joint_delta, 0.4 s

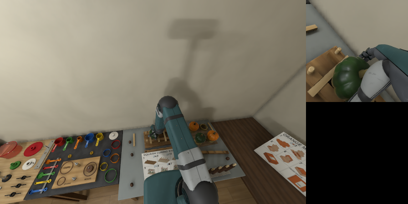R joints -12 63 108 -24 -1, 550 119 116, -8 -3 -100, 97 22 -8, 96, tips 15 -21 118, 21 115 119, 4 116 120. Torso joints 936. Base. Camera 23 167 1033, 73 -6 -68, -8 -100 0

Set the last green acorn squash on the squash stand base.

R501482505514499500t501499500i500500500m500500500 B500500500
